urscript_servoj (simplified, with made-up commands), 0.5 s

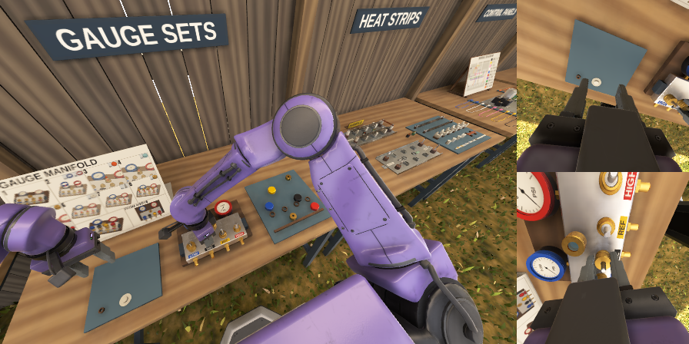R joints 126 -5 44 99 -33 -53 157, 419 32 66, 0 0 -100, -96 -29 0, 27. L joints 128 72 50 121 68 98 -155, 427 305 143, 0 0 -100, 19 -98 0, 50. Torso joints 785. Base. Camera 124 -32 644, 64 -28 -72, -40 -92 0
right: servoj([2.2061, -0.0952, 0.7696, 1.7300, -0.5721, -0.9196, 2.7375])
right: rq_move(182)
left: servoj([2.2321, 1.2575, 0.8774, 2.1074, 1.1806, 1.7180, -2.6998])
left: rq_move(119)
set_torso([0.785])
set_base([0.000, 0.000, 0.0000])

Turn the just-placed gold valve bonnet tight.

right: servoj([2.1952, -0.0883, 0.7764, 1.7284, -0.5886, -0.9273, 2.6943])
right: rq_move(142)
set_base([0.000, 0.000, -0.0002])
